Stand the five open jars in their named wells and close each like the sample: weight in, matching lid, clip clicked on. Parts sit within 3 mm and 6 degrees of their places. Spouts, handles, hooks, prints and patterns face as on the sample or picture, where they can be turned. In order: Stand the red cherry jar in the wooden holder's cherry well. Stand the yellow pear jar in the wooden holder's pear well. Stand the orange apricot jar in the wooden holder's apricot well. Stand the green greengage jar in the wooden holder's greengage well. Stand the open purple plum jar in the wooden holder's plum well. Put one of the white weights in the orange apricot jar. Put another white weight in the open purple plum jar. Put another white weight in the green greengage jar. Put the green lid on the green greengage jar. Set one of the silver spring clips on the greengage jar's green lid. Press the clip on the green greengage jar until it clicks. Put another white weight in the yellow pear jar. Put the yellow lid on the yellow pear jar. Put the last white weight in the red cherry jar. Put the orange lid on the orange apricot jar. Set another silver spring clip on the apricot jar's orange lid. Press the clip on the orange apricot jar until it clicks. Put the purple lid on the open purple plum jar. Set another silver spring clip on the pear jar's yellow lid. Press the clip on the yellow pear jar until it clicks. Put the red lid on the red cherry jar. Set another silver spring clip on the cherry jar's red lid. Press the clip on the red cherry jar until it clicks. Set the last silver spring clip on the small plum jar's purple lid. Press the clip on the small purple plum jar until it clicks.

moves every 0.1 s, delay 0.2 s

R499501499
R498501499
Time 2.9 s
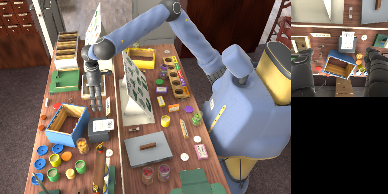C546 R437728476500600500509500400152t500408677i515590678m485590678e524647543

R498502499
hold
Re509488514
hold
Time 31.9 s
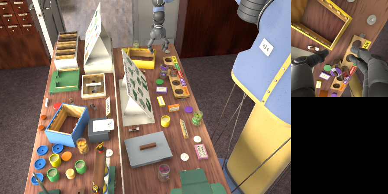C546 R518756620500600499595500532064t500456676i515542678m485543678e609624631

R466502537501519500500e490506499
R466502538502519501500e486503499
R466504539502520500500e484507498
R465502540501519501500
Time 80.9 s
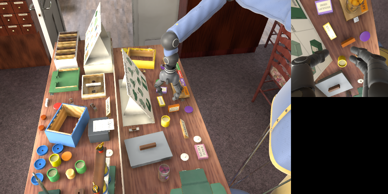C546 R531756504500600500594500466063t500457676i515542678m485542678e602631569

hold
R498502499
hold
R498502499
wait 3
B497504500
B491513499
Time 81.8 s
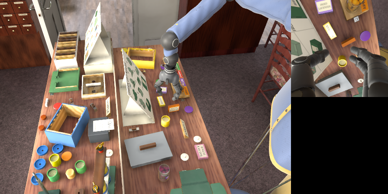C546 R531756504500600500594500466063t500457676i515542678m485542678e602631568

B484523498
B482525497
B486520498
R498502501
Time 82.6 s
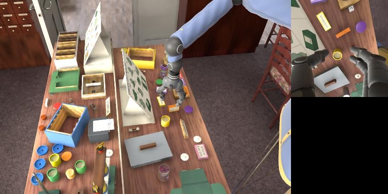C546 R534756493500600500594500465063t500457676i515542678m485542678e606631557

hold
hold
hold
hold
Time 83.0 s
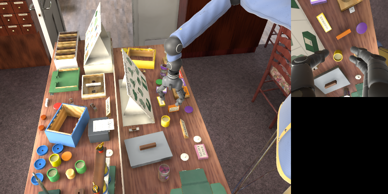C546 R534756493500600500594500465063t500457676i515542678m485542678e606631557

hold
R498502494
R497501485
R494501473
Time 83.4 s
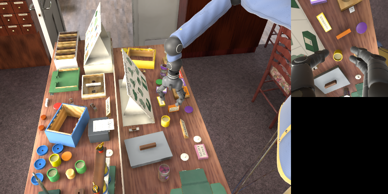C546 R534756493500600500594500465063t500457676i515542678m485542678e605631557

R493502462500501500500
R492503453500503500500
R491503448500504500500e472501484
R490502445500505500500e463492478
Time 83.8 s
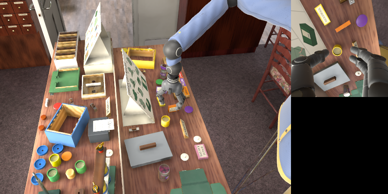C546 R532756480500600500593500464063t500457676i515542678m485542678e596634552

R490502444500505500500e459487474
R491503444500505500500e461491473
R491503444499505500500
R490502445499505500500e466501470
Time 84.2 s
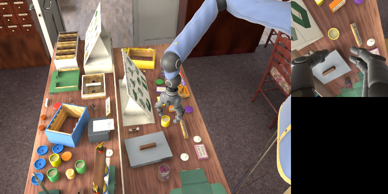C546 R528756457500600501591501457063t500457676i515542678m485542678e576633539

R490503446500505500500e460489464
R490503445500505500500e459486460
R490502443499505500500e464494460
R492503444499505499500e469503461
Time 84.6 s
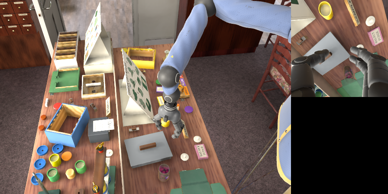C546 R525757434499600500587501451063t500457676i515542678m485542678e558632523

R492503445500505499500e469503458
R491504447500504500500e466487452
R491506449e468484451
R492509458500501500500e478496463
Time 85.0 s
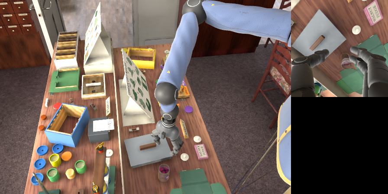C546 R521757411500600500583500444063t500457676i515542678m485542678e544633504

R495512470e487506474
R496513483e493504486
R497511492
R498507497
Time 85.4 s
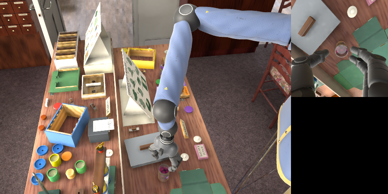C546 R519761395500600500582500443063t500457676i515542678m485542678e537634492

hold
hold
hold
hold
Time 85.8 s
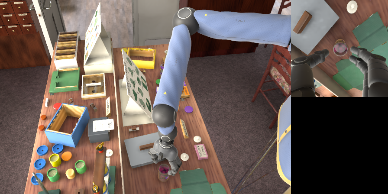C546 R518763394500600500582500443063t500457676i515542678m485542678e537635491

hold
R499506499
R500510499
R500517499
R499522499
R499522498
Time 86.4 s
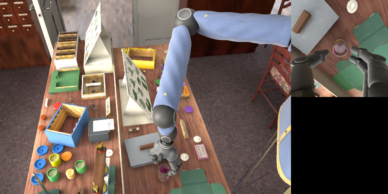C546 R519765394500600500582500443063t500457676i515542678m485542678e537638490

R499517499
R499512499
R499509500
hold
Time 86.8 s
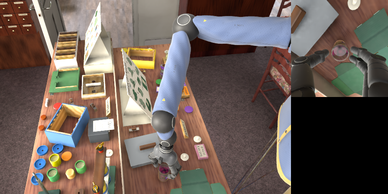C546 R519772394500600500582500443063t500457676i515542678m485542678e537643489

R499503500
Rt500504500i500496500m500496500
Rt500505500i500495500m500495500
R498502499i500495500
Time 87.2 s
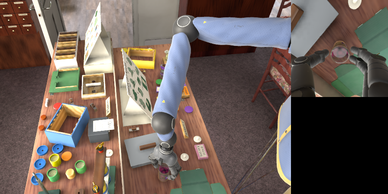C546 R519774394500600500582500443063t500457676i515542678m485542678e537643489

Rt500505500i500495500m500495500
Rt500505500i500495500m500495500
Rt500505500i500495500m500495500
Rt500499500i500499500m500495500
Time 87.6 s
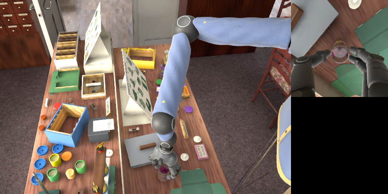C546 R519774394500600500582500443051t500463676i515536678m485536678e537643489

Rt500499500m500499500
Rt500510498i500492498m500494499
Rt500522494i500484496m500487497
Rt500529490i500478494m500480494
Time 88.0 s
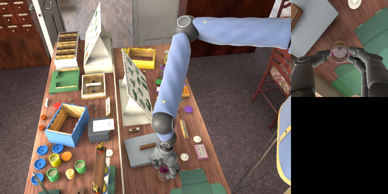C546 R519774394500600500582500443049t500463677i515535678m485533678e537643489

hold
Rt500527491i500477494m500479494
Ri500477493
hold
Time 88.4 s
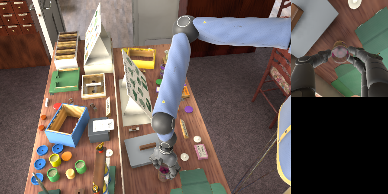C546 R519774394500600500582500443043t500467676i515534678m485532678e537643489

R499501499
R499497499
R498491500
R498482504
R500475509e501474512
R501475520500499500500e506471522
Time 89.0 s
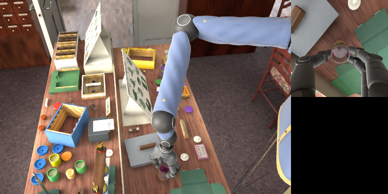C546 R519769395500600500582500443043t500467676i515534678m485532678e538640491

R502480533500498500500e512473530
R503488544500497499500e519477539
R503492549500496499500e524481543
R504496551500495499500e526481542
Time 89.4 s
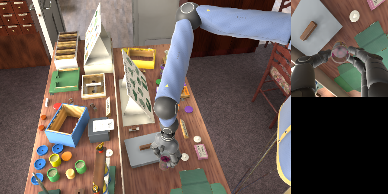C546 R520760408499600500584500445043t500467676i515534678m485532678e543631503

R504498551500495500500
R504498544500495499500
R503499538501497499500
R501500526
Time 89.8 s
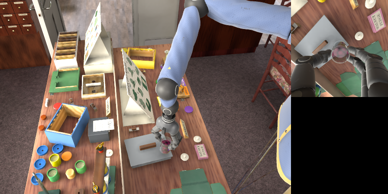C546 R523758428500600499588500452043t500467676i515534678m485532678e555627520

R500501515500499500500
R499501506
hold
R498501500
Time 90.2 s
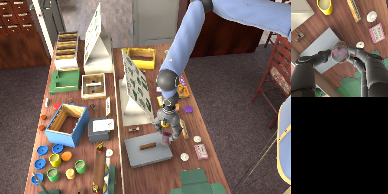C546 R524758436500600499588500453043t500467676i515534678m485532678e560626525

hold
B500499500
B504493500
B511482499
B515475498
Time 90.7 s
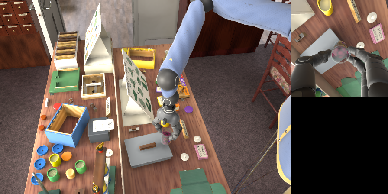C546 R524758437500600500588500453043t500467676i515534678m485532678e560626527

B514476498
B509485499
hold
hold
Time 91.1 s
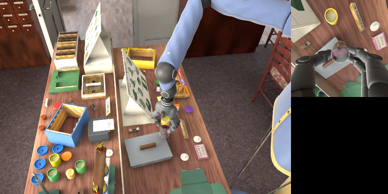C546 R523759451500600499588500453043t500467676i515534678m485532678e560626538

hold
hold
hold
hold
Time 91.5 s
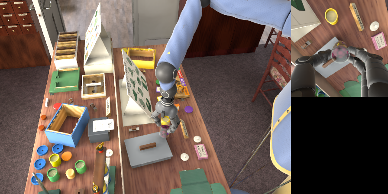C546 R523757447500600500588500453043t500467676i515534678m485532678e559626537

hold
hold
hold
hold
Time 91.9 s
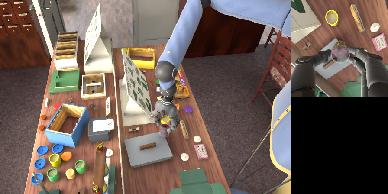C546 R523758449500600499588500453043t500467676i515534678m485532678e559626537

R500500506
R502499514
R505497526
R507496535500499500500
